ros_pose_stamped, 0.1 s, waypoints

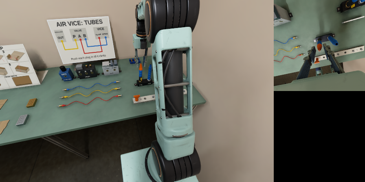R 580 -45 192, 0 1 -100, -1 -100 -1, 34. Base. Camera -3 117 597, 65 -15 -75, -23 -97 0
pose: {position: {x: 0.5799, y: -0.0452, z: 0.1920}, orientation: {x: -1.000, y: 0.004, z: 0.000, w: 0.004}}
gripper: {position: 0.0338}
base: {forward: 0.0000, left: 0.0000, turn_left: 0.000}

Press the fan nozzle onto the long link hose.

pose: {position: {x: 0.5742, y: -0.0435, z: 0.2319}, orientation: {x: -1.000, y: -0.001, z: 0.000, w: 0.004}}
gripper: {position: 0.0218}
